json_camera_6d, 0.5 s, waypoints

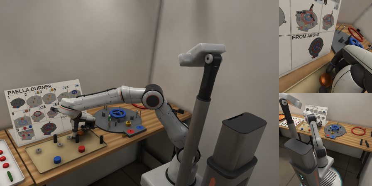R -349 249 1265, -12 91 40, 34 -35 87, 25, tips 24 33 155, 24 97 156, 9 62 106, -14 57 94, -31 55 84. Base. Camera 760, 12 -91 -39
{"arm": {"position": [-0.349, 0.249, 1.265], "rotation": [-0.932, -0.240, 0.271, 0.343, -0.346, 0.873], "gripper": 0.025, "thumb": [0.024, 0.033, 0.155], "index": [0.024, 0.097, 0.156], "middle": [0.009, 0.062, 0.106], "ring": [-0.014, 0.057, 0.094], "little": [-0.031, 0.055, 0.084]}, "base": [0.000, 0.000, 0.000]}

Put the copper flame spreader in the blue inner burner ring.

{"arm": {"position": [-0.349, 0.250, 1.267], "rotation": [-0.932, -0.238, 0.272, 0.343, -0.344, 0.874], "gripper": 0.018, "thumb": [0.024, 0.037, 0.155], "index": [0.024, 0.093, 0.156], "middle": [0.009, 0.062, 0.105], "ring": [-0.014, 0.057, 0.094], "little": [-0.030, 0.056, 0.084]}, "base": [0.000, 0.000, 0.000]}
